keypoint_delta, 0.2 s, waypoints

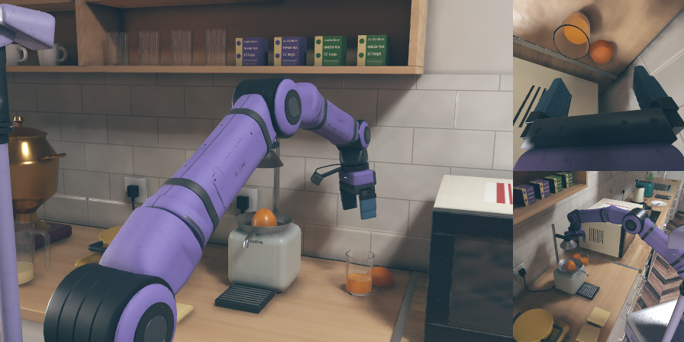R 261 335 1308, 13 99 2, -27 2 96, 94. Camera 539, 0 18 98, 100 -1 0

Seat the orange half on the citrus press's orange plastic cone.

R510524507501500500503499501
